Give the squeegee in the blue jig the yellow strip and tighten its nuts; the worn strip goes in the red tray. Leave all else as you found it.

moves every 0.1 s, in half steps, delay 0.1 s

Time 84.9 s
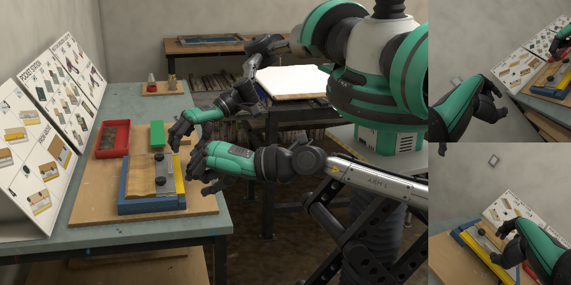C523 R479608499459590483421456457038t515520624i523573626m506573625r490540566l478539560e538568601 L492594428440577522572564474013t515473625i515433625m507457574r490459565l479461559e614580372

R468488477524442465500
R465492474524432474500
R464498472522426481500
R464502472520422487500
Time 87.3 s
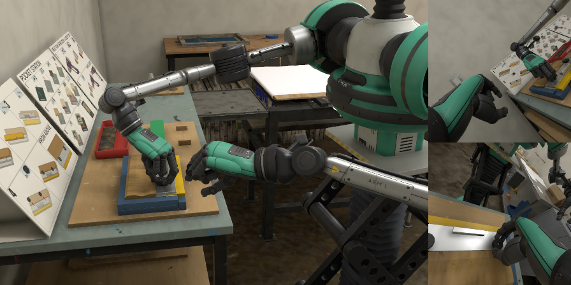C523 R466621483500600501595500468018t515531623i523564625m506565625r490540564l479539557e510561529 L492594428440577522572564474013t515473625i515433625m507457574r490459565l479461559e614580372

R501500502500572500500t504532485r500500497
R501498502497592499500t503528488i498484494m500486494e502522634
R502498504497594499500t502514496i498493498m500493498r500501500
R503498503497584499500t500499500i499501500m500499500r500500502l500500501
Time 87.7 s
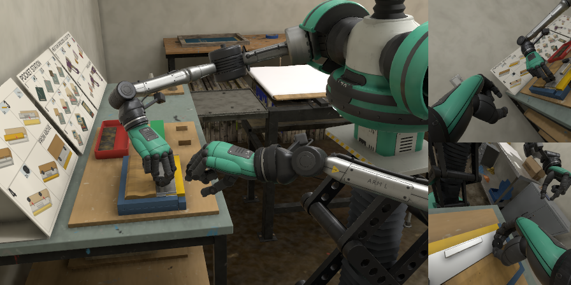C523 R466621483500600501567501426017t515532623i525564625m505565625r490540561l479539555e509565547 L492594428440577522572564474013t515473625i515433625m507457574r490459565l479461559e614580372

R503498501499558498500i499502500m500501500
R501498502497530499500t501499500i499502500
R500498500t501499500i499502500m500501499
Rt501497500i500503500m500502499
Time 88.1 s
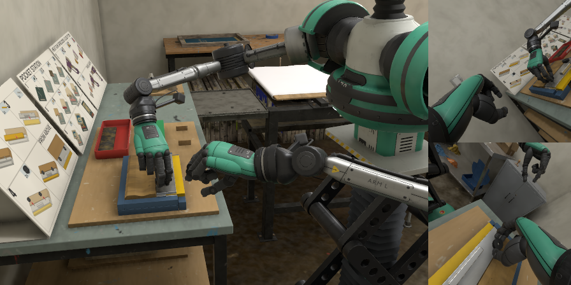C523 R466621483500600500539500408023t514529624i524567625m505567625r490540563l479539556e512567562 L492594428440577522572564474013t515473625i515433625m507457574r490459565l479461559e614580372

Rt501491500i500507500m500507500r500500501l500500502
Ri500505500r500500502
Rm501503501
Rr500500502l500500502
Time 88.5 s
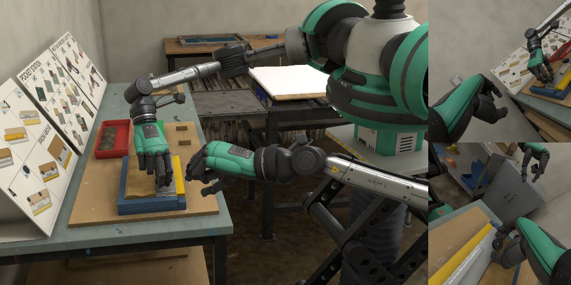C523 R466620483500600500539500408036t515522624i524573625m505573625r490540564l479539557e512567562 L492594428440577522572564474013t515473625i515433625m507457574r490459565l479461559e614580372

R500500500503490501500t500500501
R500500500503474501500
R499498498500452500500r500500501
R497498499500434500500
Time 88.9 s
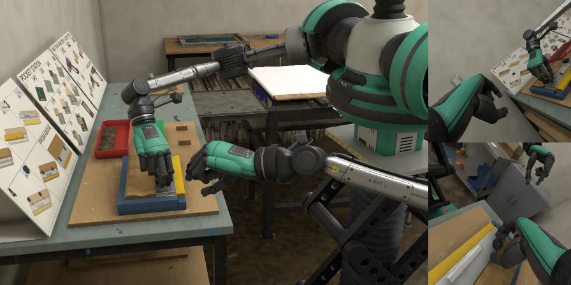C523 R466620483500600501549501413037t515520625i524573625m506573625r490540565l478539559e512567560 L492594428440577522572564474013t515473625i515433625m507457574r490459565l479461559e614580372

R499500498500422500500
R499502498503418501500
R501502497503428501500
R499500498503444501500t500501500m500499500
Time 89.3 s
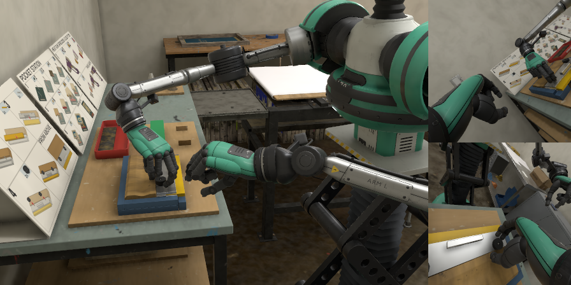C523 R466621483500600500582500443037t515521625i524573625m506573625r490540566l478539559e509564542 L492594428440577522572564474013t515473625i515433625m507457574r490459565l479461559e614580372

R500500500500464500500t500506500i500495500m500495500
Rm500495500
Rt500506500i500495500m500495500
R501500502503500501500t500505500i500495500m500495500
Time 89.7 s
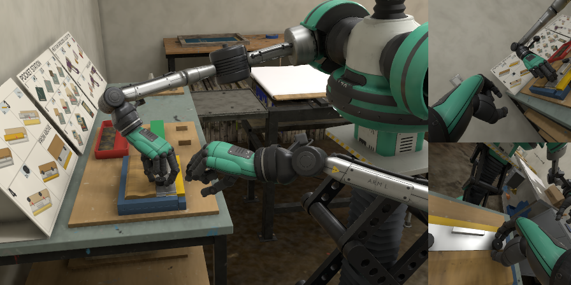C523 R466620482500600500595500468028t515525625i524569625m506568626r490540566l478539559e510561528 L492594428440577522572564474013t515473625i515433625m507457574r490459565l479461559e614580372

Rt500502500i500498500m500498500
Rt501513496i499494498m500494497r500500499l501500499
Rt502526490i498489496m499488494r500500497l501500497
Rt503528489i498487496m499487494
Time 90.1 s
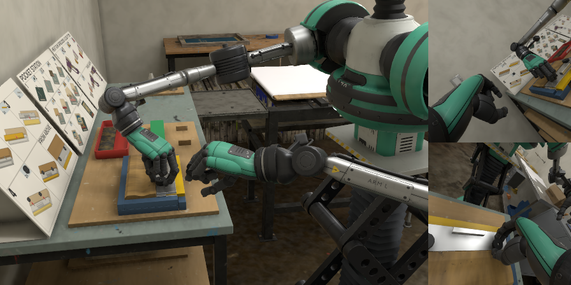C523 R466621483500600501595500468022t515529625i524566625m506566625r490540566l479539559e510561528 L492594428440577522572564474013t515473625i515433625m507457574r490459565l479461559e614580372

Rt503525490r500500497
Rt503526490i498487496m500487495r500500497l500500498
Rt503525490l500500498
Rt503524490i498488496m500488495r500500497l500501498
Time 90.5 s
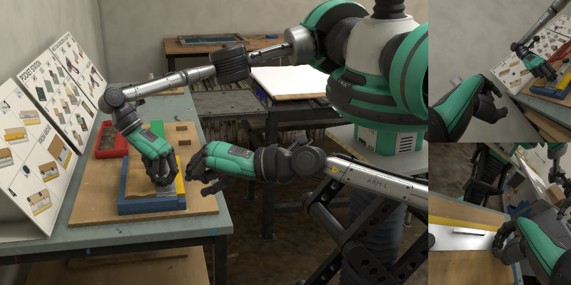C523 R466621483500600501595500468019t515531624i523565625m505565625r490540562l479539556e510561528 L492594428440577522572564474013t515473625i515433625m507457574r490459565l479461559e614580372

Rt503522492i499489497m500489496r500500497l501501498
R500500500500506500500t502520493i499490497m500490496l500501498
R500500500500530500500t502519493r500501497l500501498e492506552
R501498502500560500500t502518493i498491497m501491496l500501498
R502498504498588501500t501519493
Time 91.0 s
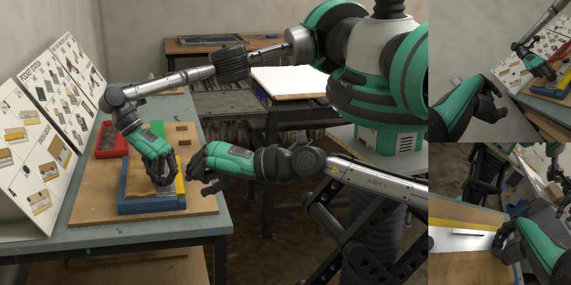C523 R466621482500600501592500462019t516531624i524565625m505565625r491540558l479541553e510562532 L492594428440577522572564474013t515473625i515433625m507457574r490459565l479461559e614580372

R502498504497604499500t502523492i498489497m500489496r499501499l500501499e511524644
R502496504497614499500t503528488i498486495m499486494
R503496503497614499500t504532485i498483494m499484493r499502499
R503496503498612501500t505533485i498481493m499482492
